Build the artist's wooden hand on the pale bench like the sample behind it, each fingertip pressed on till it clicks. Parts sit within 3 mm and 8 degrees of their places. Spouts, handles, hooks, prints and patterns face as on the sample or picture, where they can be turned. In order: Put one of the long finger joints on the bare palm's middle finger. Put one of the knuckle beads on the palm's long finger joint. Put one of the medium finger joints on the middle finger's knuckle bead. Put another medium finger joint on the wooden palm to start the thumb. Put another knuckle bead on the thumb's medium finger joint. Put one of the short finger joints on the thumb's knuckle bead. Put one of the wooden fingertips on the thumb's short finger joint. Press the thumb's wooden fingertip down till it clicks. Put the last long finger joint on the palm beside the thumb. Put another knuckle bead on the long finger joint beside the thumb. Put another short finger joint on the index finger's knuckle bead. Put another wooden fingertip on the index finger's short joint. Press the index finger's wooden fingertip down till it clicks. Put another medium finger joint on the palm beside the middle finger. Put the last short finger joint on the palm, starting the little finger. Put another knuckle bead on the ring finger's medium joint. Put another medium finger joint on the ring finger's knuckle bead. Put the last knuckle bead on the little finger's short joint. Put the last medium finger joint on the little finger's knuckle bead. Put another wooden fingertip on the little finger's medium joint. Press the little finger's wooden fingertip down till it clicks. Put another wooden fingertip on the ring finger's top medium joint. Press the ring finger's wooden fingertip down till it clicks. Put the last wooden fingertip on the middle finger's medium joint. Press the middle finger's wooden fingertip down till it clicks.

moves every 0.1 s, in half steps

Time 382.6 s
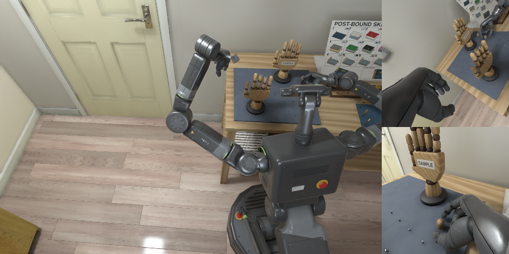C555 R646778503435576493478490597015t523522624i521570626m506534578r492531573l481533568e735752424 L527704462500600500449500414029t515475625i521431626m504431626r487431622l472429609e482718409

hold
hold
hold
R498486497501502494500t493500500i500499500m499520538r497519538l497513530
R498472497501506487500t494506499i500496499m498535547r496538549l492539541
R495460496502512477500t495501500i500499500
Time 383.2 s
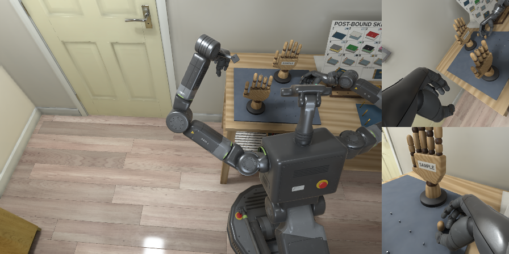C555 R646775503440580495480491598023t516525624i521568625m504558620r488556616l475556605e734751425 L527704462500600500449500414029t515475625i521431626m504431626r487431622l472429609e482718409

R495458496501516468500t498501500r499517510l496521510
R492464495501518464500r500507502l499507501
R491474497500518462500
R489482498498518461500e467468557
R489488498498518461500
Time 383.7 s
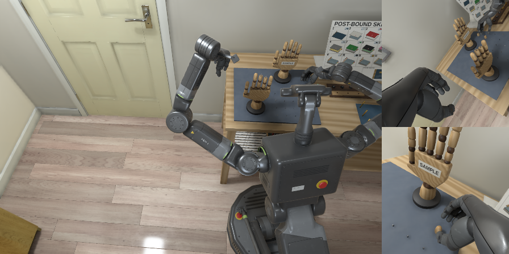C555 R645769503468595502494495600029t515525624i521569625m504569625r488569622l473571609e729746435 L527704462500600500449500414029t515475625i521431626m504431626r487431622l472429609e482718410

R489492498497518462500
R488494496495516463500
R486496497493516464500
R486498497496514467500
R492498498496508479500
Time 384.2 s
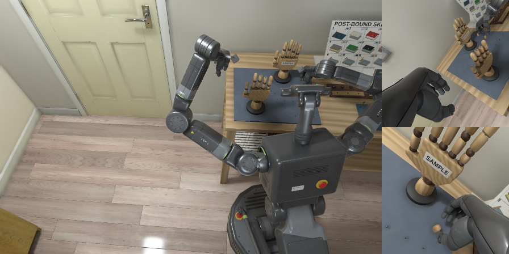C555 R643769503498600501507499600029t515525624i521569625m504569625r488569622l473571609e716738450 L527704462500600500449500414029t515475625i521431626m504431626r487431622l472429609e482718410

hold
hold
hold
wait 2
R502498499
hold
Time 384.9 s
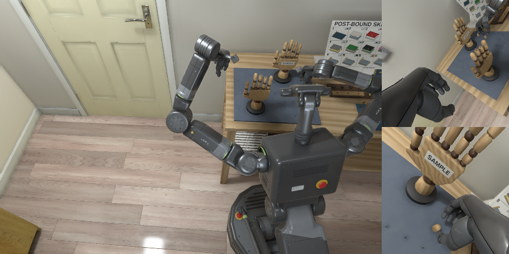C555 R643769503500600500507500600029t515525624i521569625m504569625r488569622l473571609e715737451 L527704462500600500449500414029t515475625i521431626m504431626r487431622l472429609e482718410

hold
hold
R502514499
R503528501
R503538498
R502534499
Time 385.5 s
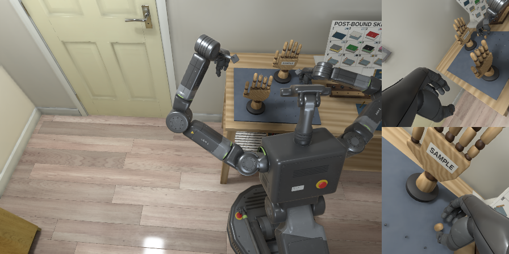C555 R643774503500600500507500600029t515525624i521569625m504569625r488569622l473571609e716739451 L527704462500600500449500414029t515475625i521431626m504431626r487431622l472429609e482718410

R501520497 L501498497
hold
R501498497
hold
Rt501507501i500496501m500496501
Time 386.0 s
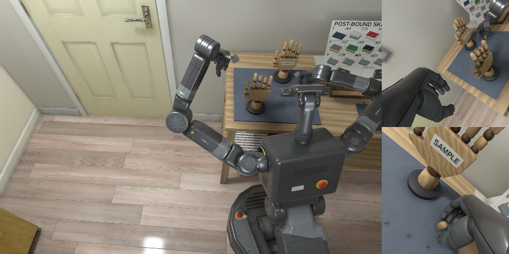C555 R643777503500600500507500600029t515525624i521569625m504569625r488569622l473571609e716740451 L527704462500600500449500414029t515475625i521431626m504431626r487431622l472429609e482718410

Rt501506501i501496500
Rt501507500i501496500
Rt501507499i500496500m500496500
Ri500496500m500496500
Rt500504500m500496500
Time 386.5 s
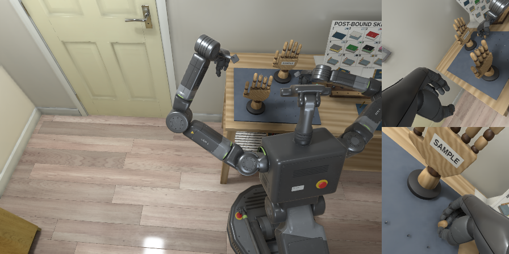C555 R643777503500600500507500600013t516535624i522562626m504562626r488569622l473571609e716740451 L527704462500600500449500414029t515475625i521431626m504431626r487431622l472429609e482718410

Ri500496500m500496500
Rt500505500i499496500m500496500
Rt500508499
Rt500510497m500496500
Rt499507498m500496500
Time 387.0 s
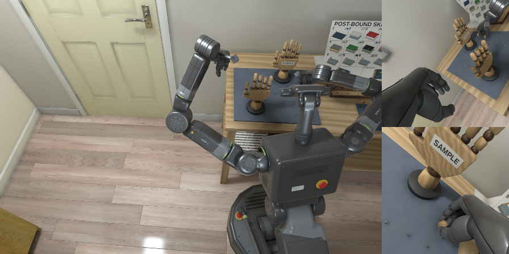C555 R643777503500600500507500600010t516536625i521561627m504560627r488569622l473571609e716740451 L527704462500600500449500414029t515475625i521431626m504431626r487431622l472429609e482718410

Rt498504498m500495499
Rt497503499
hold
hold
Rt499503499
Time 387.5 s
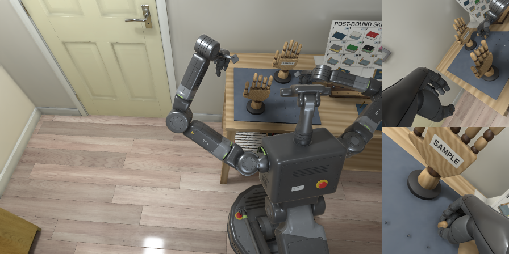C555 R643777503500600500507500600010t514534625i521560627m503558627r488569622l473571609e716740451 L527704462500600500449500414029t515475625i521431626m504431626r487431622l472429609e482718410

Rt499505498
hold
Rt498505498
Rt499508498
Rt499510497
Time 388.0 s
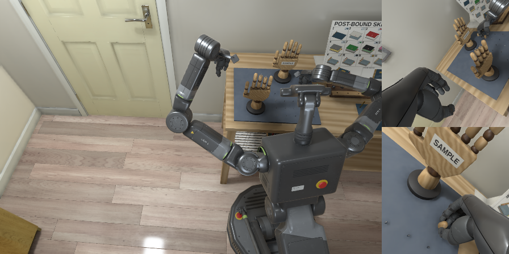C555 R643777503500600500507500600010t513535625i521560627m503559627r488569622l473571609e716740451 L527704462500600500449500414029t515475625i521431626m504431626r487431622l472429609e482718410

hold
hold
hold
hold
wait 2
R502490499
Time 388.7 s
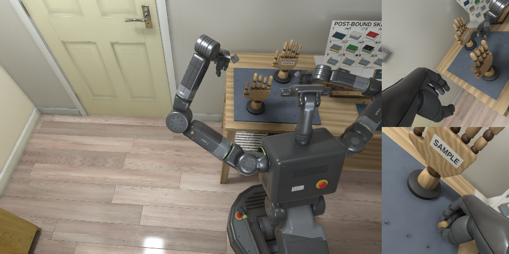C555 R643777503500600500507500600009t513536624i521561627m503559628r488569622l473571609e716740451 L527704462500600500449500414029t515475625i521431626m504431626r487431622l472429609e482718410

R502478499
R499458498
R492438495
R481416489e478454510
R468402483
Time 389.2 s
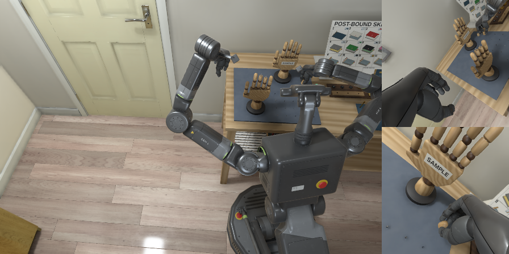C555 R642767502499600500507500600009t513536624i521561627m503559628r488569622l473571609e714735452 L527704462500600500449500414029t515475625i521431626m504431626r487431622l472429609e482718410

R452398474502502499500
R441406467
R430414462500502500500e432432520
R426418459e429420508
R425420460500502500500e426422503
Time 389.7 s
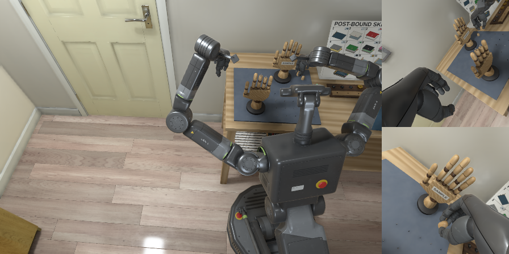C555 R626742494500600500508500600009t513536624i521561627m503559628r488569622l473571609e699717456 L527704462500600500449500414029t515475625i521431626m504431626r487431622l472429609e482718410

R424422459500502500500
R423424457500502500500
R421428458500502500500
R417432456500502500500
R413440454500502500500
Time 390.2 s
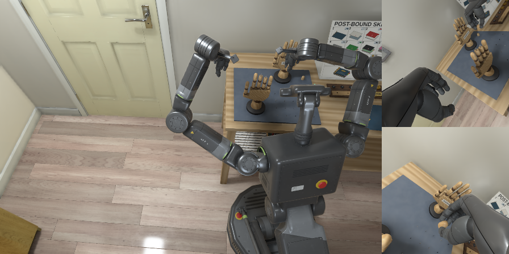C555 R608725485500600500510500599009t513536624i521561627m503559628r488569622l473571609e677701456 L526704462500600500449500414029t515475625i521431626m504431626r487431622l472429609e482718410

R408448450500502500500
R408458450501502502500e407452467
R412472452501502502500e418454458
R426486459501502502500e429468467
R451502472e451488486
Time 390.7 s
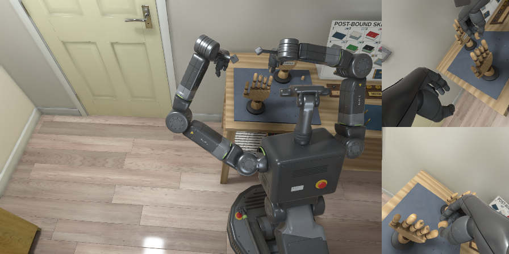C555 R584714473501600500512500599009t513536624i521561627m503559628r488569622l473571609e655690448 L526704462500600500449500414029t515475625i521431626m504431626r487431622l472429609e482718410

R474510486
R492510495
R501502497
hold
hold
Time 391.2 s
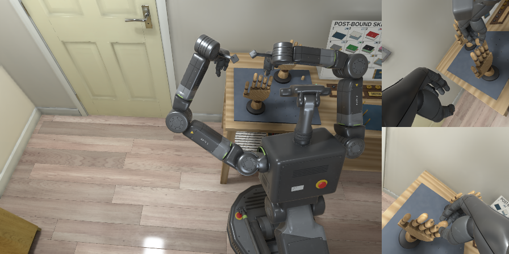C555 R579716470500600500512500599009t513536624i521561627m503559628r488569622l473571609e652690447 L526704462500600500449500414029t515475625i521431626m504431626r487431622l472429609e482718410

R503498498500502500500
hold
R503500498503500501500
R503504498507500500500
R505508497507500500500
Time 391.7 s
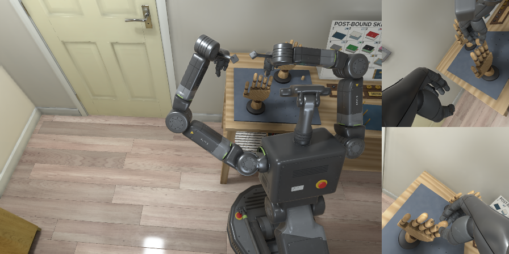C555 R579716470500600502513498599009t513536624i521561627m503560628r488569622l473571609e652690447 L526704462500600500449500414029t515475625i521431626m504431626r487431622l472429609e482718410

R503510498
R503510498
R502510499
R502506499
R502502499
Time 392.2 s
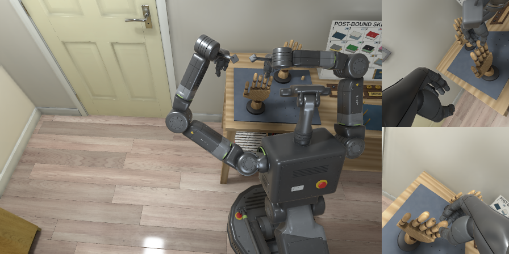C555 R579719470500600504513496599009t513536624i521561627m503560628r488569622l473571609e653690448 L526704462500600500449500414029t515475625i521431626m504431626r487431622l472429609e482718410

Rt499501500
Rt500502500
Rt500504499
R503504498t501508499
R503508498t502511498
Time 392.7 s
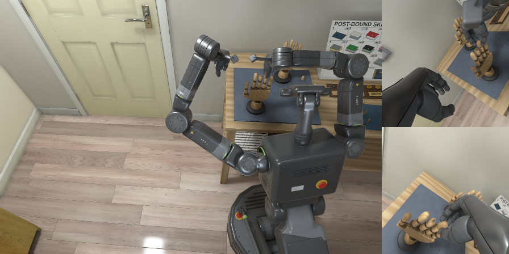C555 R579719470500600504513496599010t513535625i521560626m503559628r488569622l473571609e653691448 L526704462500600500449500414029t515475625i521431626m504431626r487431622l472429609e482718410

R502510499t502511497
hold
hold
hold
hold
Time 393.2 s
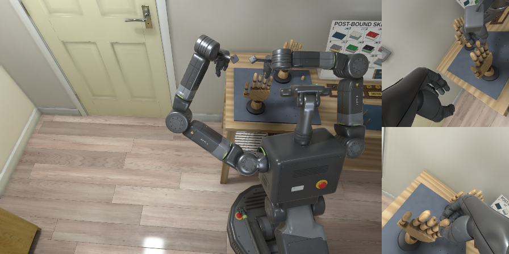C555 R579721470500600504513496599008t514537624i521562627m503559628r488569622l473571609e653691449 L526704462500600500449500414029t515475625i521431626m504431626r487431622l472429609e482718410

R502502499
R502504499
hold
hold
R503500498
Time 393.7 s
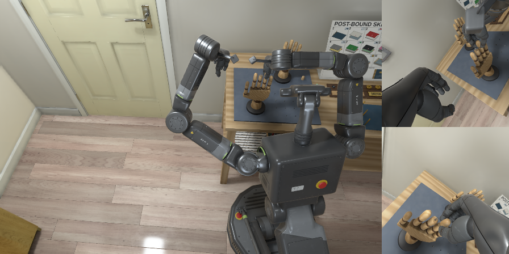C555 R579721470500600504513496599008t514537624i521561627m503559628r488569622l473571609e653691449 L526704462500600500449500414029t515475625i521431626m504431626r487431622l472429609e482718410

hold
hold
R502498499t499500500i500497500m500497499
Rt499500500i500499500m500499500
R502496499t500500499i500501500m500501500
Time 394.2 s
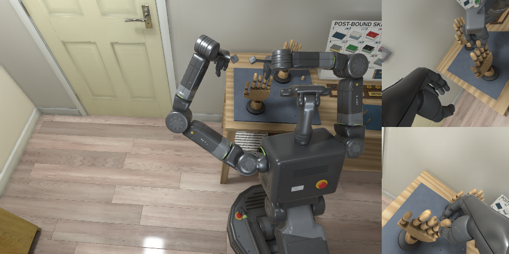C555 R579721470500600504513496599010t514536625i521561627m503559628r488569622l473571609e653691449 L526704462500600500449500414029t515475625i521431626m504431626r487431622l472429609e482718410

Rt501500500i500502500m500502500r500502500l500502500
Rt501499500i500503500m500502500r500503500l500503500
Rt500498500i500503500m500503500r500503500l500503500
Rt500495500i500505499m500506499r500506500l500506500
Rt501493500m501507498r500507500l500507500
